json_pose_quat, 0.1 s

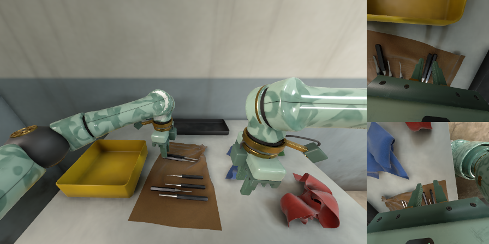R 407 -150 953, 0 0 -100, -100 9 0, 28. L 583 72 883, 0 1 -100, 98 -18 0, 22. Base. Head 0 32. Camera 226 0 1244, 85 0 -52, 0 -100 0
{"right": {"position": [0.407, -0.150, 0.953], "rotation": [0.001, -0.676, 0.737, 0.000], "gripper": 0.028}, "left": {"position": [0.583, 0.072, 0.883], "rotation": [0.003, -0.769, -0.639, -0.001], "gripper": 0.022}, "base": [0.000, 0.000, 0.000], "head": [0.000, 0.551]}

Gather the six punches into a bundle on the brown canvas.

{"left": {"position": [0.584, 0.067, 0.881], "rotation": [0.002, -0.769, -0.639, -0.001], "gripper": 0.027}, "head": [-0.002, 0.551]}
